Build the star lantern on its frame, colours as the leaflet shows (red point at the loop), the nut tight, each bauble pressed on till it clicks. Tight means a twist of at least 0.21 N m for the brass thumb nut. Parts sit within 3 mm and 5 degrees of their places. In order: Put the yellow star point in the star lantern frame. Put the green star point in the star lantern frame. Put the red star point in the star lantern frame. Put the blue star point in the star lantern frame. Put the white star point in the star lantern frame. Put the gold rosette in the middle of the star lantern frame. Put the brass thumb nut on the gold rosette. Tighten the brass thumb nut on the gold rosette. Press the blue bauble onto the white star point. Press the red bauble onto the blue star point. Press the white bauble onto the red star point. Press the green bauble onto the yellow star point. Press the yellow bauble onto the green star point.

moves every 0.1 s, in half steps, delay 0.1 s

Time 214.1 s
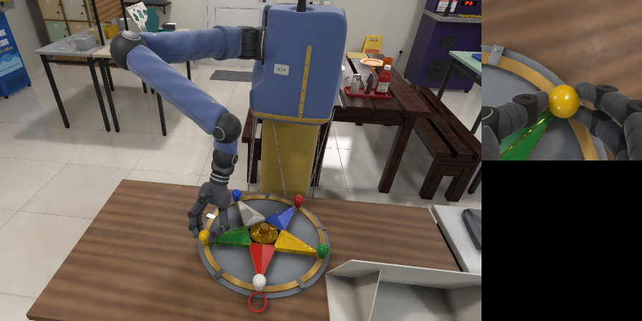C535 R473695423476590463417500555026t500475676i515524678m485523678e412574509

R502508503
R501510502t500522491i500483494m500485494
R501514502t500523491i500482494m500484495
R501518502
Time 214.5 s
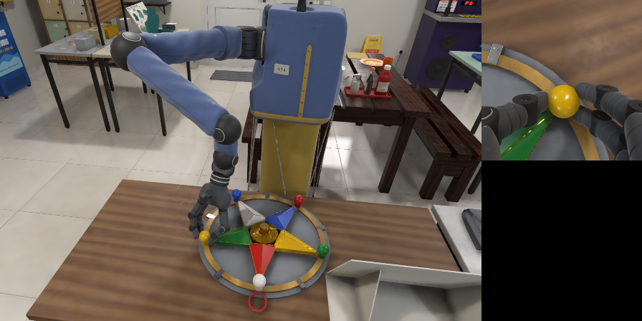C535 R473696423476589462417501555025t500476676i515524677m485523677e412575509

R501520502m500484494
R501524502
R501498502500500500500
hold
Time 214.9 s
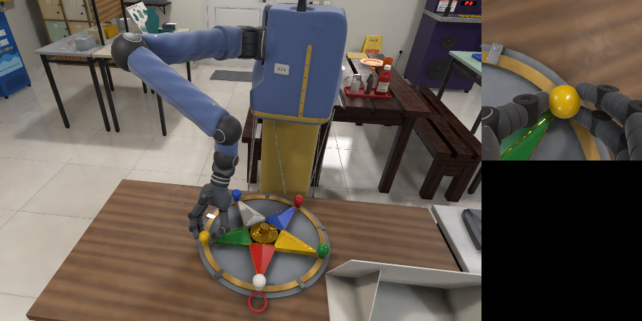C535 R473697423475589462417501555025t500476675i515525677m485523677e412575509

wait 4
R501496502
hold
hold
hold
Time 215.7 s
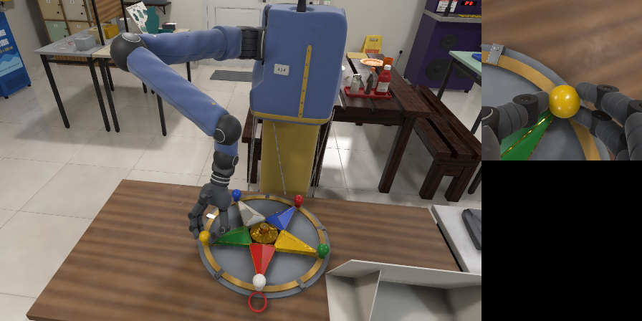C535 R473696423476589462417501555025t500476676i515525677m485523677e412575509

R501498502t500520492i500484495m500485495
R501500502501498502500t500509497i500493498m500493498
Rt500499500i500501500m500501500
R501496502503500500500t500498500i500502500m500502500
R501480502t500497500i500503500m500503500
R502458503500500500500t500497500i500504500m500504500
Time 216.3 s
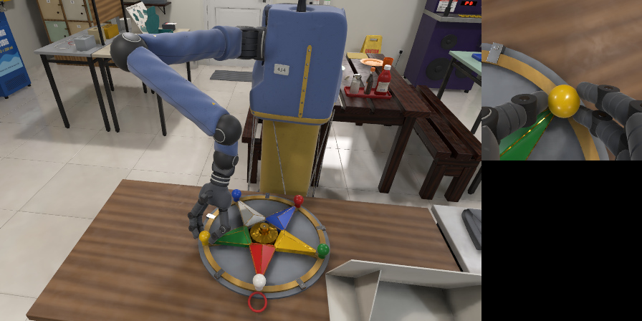C535 R473696423475589462416500555028t500474676i515526678m485524677e412575509

R513426507499498498500t500490500i500509500m500510500
R528406516499496493500t500482500i500517500m500519500
R549396530499490488500t500476500i500523500m500525500e479452534
R566398540498486484500t500475500i500525500m500526500e475454540
